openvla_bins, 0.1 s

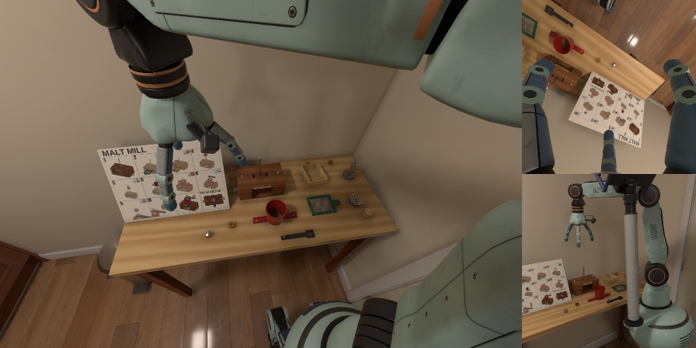R -117 -13 354, 0 63 77, -98 15 -12, 142, tips 0 -82 147, 71 41 147, -71 41 147. Base. Camera 1531, 0 -63 -77

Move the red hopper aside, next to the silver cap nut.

128 128 128 128 128 128 255 128 128 128 128 128 128 128 128 128 135 135 125
